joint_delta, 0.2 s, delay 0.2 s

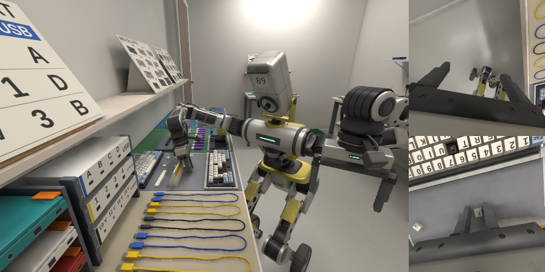R joints 118 49 -108 99 -58 90 -85, 412 -196 820, -16 18 -97, 73 68 0, 26. L joints 150 55 -126 90 -58 106 -140, 400 340 954, 0 0 -100, 19 -98 0, 110. Torso joints 164. Base. Camera 865 384 1239, -64 -68 -35, -72 69 -4

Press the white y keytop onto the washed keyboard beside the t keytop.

R501500501499501501500488 B500500500
